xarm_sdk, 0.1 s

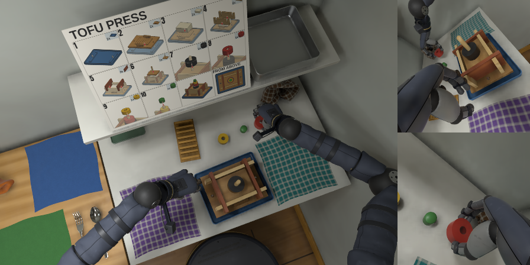R 625 -281 68, 0 0 -100, 100 0 0, 42, tips 15 17 124, 25 74 126, 6 75 126, -10 42 56, -22 42 51. L 457 74 162, 0 0 -100, -12 99 0, 26, tips 15 -27 124, 24 -67 126, 7 -67 125, -10 -40 66, -22 -39 59. Base. Camera 341 84 1180, 28 -11 -96, -33 -94 1
right.set_servo_cartesian([625.4, -280.7, 68.2, -179.8, 0.2, 90.3])
right.set_gripper_position(371)
right.move_thumb(15.3, 17.5, 124.4)
right.move_index(24.5, 73.6, 125.7)
right.move_middle(6.1, 75.1, 125.7)
right.move_ring(-10.0, 42.2, 56.1)
right.move_little(-21.8, 41.9, 51.0)
left.set_servo_cartesian([457.2, 74.5, 162.4, 179.9, 0.1, -173.0])
left.set_gripper_position(227)
left.move_thumb(14.7, -26.6, 124.3)
left.move_index(24.1, -67.2, 125.6)
left.move_middle(6.7, -67.2, 125.5)
left.move_ring(-10.1, -40.2, 65.6)
left.move_little(-21.7, -39.4, 59.3)
base.move(0.0, 0.0, 0.0)

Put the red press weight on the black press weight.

right.set_servo_cartesian([618.1, -266.5, 85.8, -179.8, 0.2, 90.2])
right.set_gripper_position(241)
right.move_thumb(17.0, 40.5, 119.2)
right.move_index(22.9, 61.7, 123.4)
right.move_middle(6.0, 62.9, 122.4)
right.move_ring(-10.4, 41.7, 56.7)
right.move_little(-21.4, 41.9, 50.9)
left.set_servo_cartesian([456.8, 74.8, 162.6, 179.9, 0.1, -173.0])
left.set_gripper_position(225)
left.move_thumb(14.9, -26.4, 124.3)
left.move_index(24.1, -67.3, 125.6)
left.move_middle(6.7, -67.3, 125.5)
left.move_ring(-10.1, -40.2, 65.5)
left.move_little(-21.4, -39.4, 59.4)
